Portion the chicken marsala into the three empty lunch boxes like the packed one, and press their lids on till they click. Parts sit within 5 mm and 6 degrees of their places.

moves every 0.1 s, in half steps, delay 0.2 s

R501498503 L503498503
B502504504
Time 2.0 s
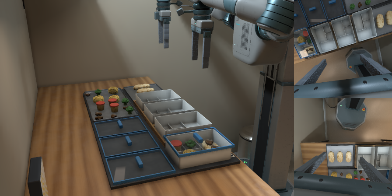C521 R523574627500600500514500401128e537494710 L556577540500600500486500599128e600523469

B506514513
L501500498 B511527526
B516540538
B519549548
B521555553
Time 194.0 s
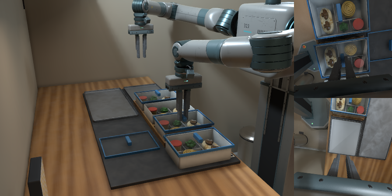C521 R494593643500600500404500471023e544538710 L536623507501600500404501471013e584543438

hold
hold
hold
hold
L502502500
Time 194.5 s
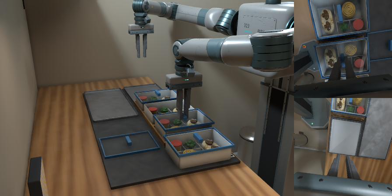C521 R495592643500600500404500471023e544537711 L536622507500600500404500471013e585542438

L502506500
L502508500
L502506498500500500510
L502502498500500500509
hold
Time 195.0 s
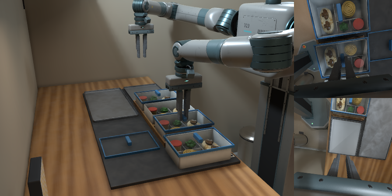C521 R495592643500600500404500471023e544537711 L536623507500600500404500471013e584543438

hold
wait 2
L504476499
L498456498e500466502
L476444489e494462507
L447450479
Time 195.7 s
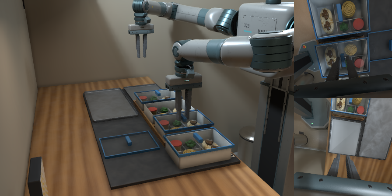C521 R495593643500600500404500471023e544537710 L536622507500600500404500471022e584543438

L413472466
L387498454
L372518449
L364530446
L364534446
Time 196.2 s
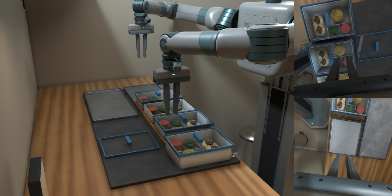C521 R495592643500600500404500471023e544537711 L522616501501600500404501471022e582538440

L364536446
L374538450
L385540454
L410542463
L433538470
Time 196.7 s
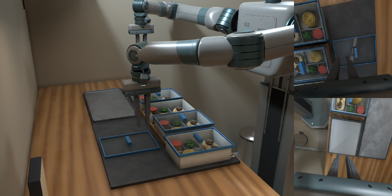C521 R495592643500600500404500471023e544537711 L495623491502600501404502471022e572544452

L461526482
L482514490
L495504495
hold
hold
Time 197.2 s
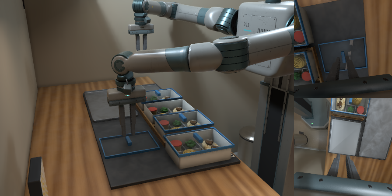C521 R495592643500600500404500471023e544537711 L484629487501600500404501471022e565550463

hold
L502516500500498502500
L502534498
L502544498
L502540498
L502526500
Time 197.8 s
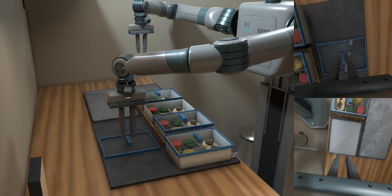C521 R495592643500600500404500471023e544537711 L484632487500600500404500471022e565551463

hold
hold
L504498499500500500496
L504498499
L502498498500500500496
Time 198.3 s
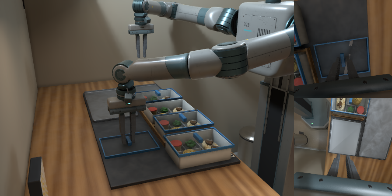C521 R495592643500600500404500471023e544537711 L484637487500600500404500470022e565554464

L502498498500500500496
L502498500500500500496
L504498501500500500496
hold
L504498499500500500496
hold
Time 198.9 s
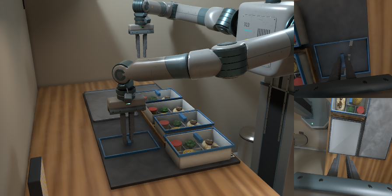C521 R495592643500600500404500471023e544537711 L484637487500600500404500470013e565554464

hold
L502480498
L502460500
L502436500
L505422503
L517416518
L533420539
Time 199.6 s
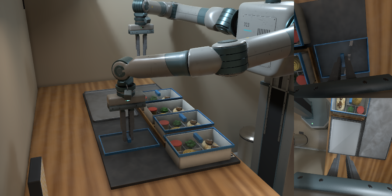C521 R494593643500600500404500471023e544537711 L484632487500600500404500470013e565552463

L557432571
L576448595
L589464614e509468487
L596476622
L599482624
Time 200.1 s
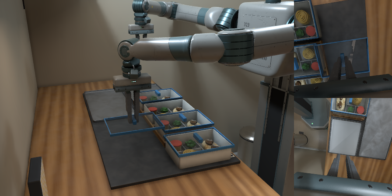C521 R495592643500600500404500471023e544537711 L490618496500600499404499470013e567543459

L601488627
L600488629
L601492627
L594498619
L584508607
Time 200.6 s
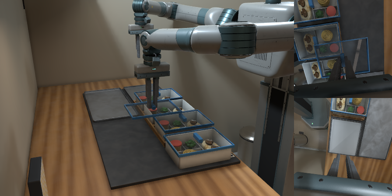C521 R495592643500600500404500471023e544537711 L508615520500600499404499470013e567538459

L567522583
L547532559
L528528532
L515516515
hold
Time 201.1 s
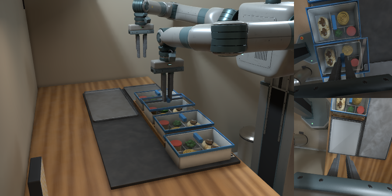C521 R495592643500600500404500471023e544537710 L523617540500600499405500470013e564539466

hold
hold
hold
L502504498
L502510498
L502518498
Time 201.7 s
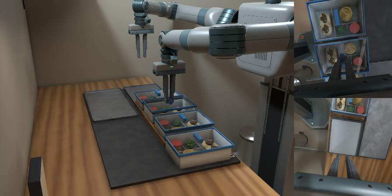C521 R495592643500600500404500471023e544537710 L525619542500600500404500470013e563540467

L502522498
L502524498
L504526499
L502526498
L504532499
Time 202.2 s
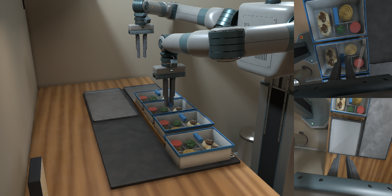C521 R495592643500600500404500471023e544537710 L525623542500600500404500470013e563543467

L504536499
L502538498
hold
L502534498
L502522498
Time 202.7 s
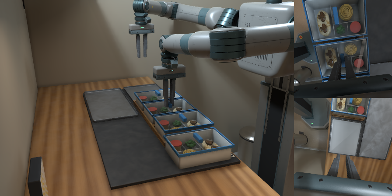C521 R495592643500600500404500471023e544537710 L525623542500600500404500470014e563543467

L502510498
L504498499
L504490499
L504488499
hold
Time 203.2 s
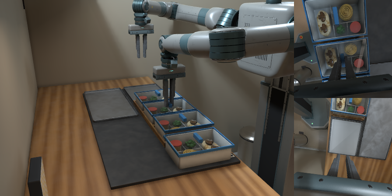C521 R494593643500600500404500471023e544537710 L525623542500600500404500470014e563543467

hold
hold
hold
hold
L502500498
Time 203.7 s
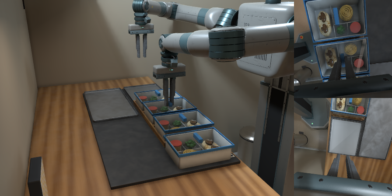C521 R495592643500600500404500471023e544537710 L525622542500600500404500470013e563543467

L502506498
hold
L502504500500500500510
L502500500500500500509
hold
hold
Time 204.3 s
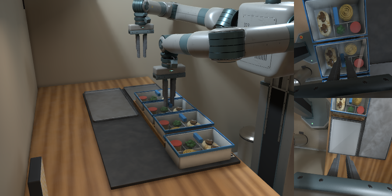C521 R495592643500600500404500471023e544537710 L525623542500600500404500470023e563543467

hold
hold
L502478498
L503452496e503468496
L506426489e508448489
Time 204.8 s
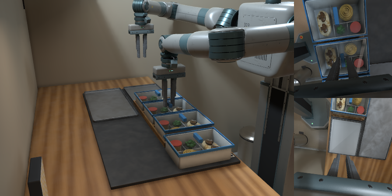C521 R495592643500600500404500471023e544537710 L525623542500600500404500470022e563543467

L510412480500500500540
L515400464500500500540
L518392451500500500540
L520392443500500500532
L522400443500500500500
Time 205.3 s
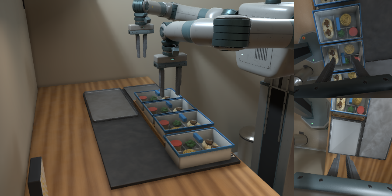C521 R495592643500600500404500471023e544537710 L526608539500600500404500470067e565534464

L518418451
L515438458
L511462474
L509480486
hold
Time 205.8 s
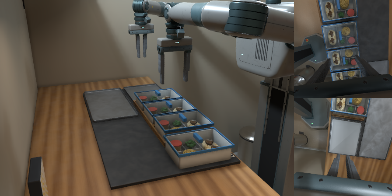C521 R495592643500600500404500471023e544537710 L529592529500600500405500470090e572524456

hold
hold
L502498498
hold
hold
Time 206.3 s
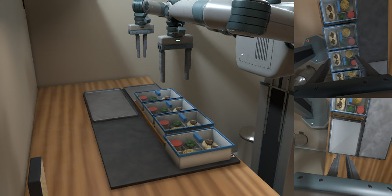C521 R495592643500600500404500471023e544537710 L530590528500600500404500470090e573523454

hold
hold
hold
hold
hold
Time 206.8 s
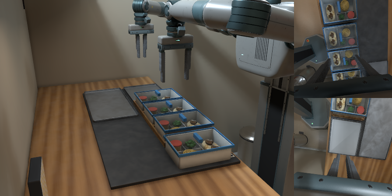C521 R495592643500600500404500471023e544537710 L529590528500600500405500470090e573523454

done
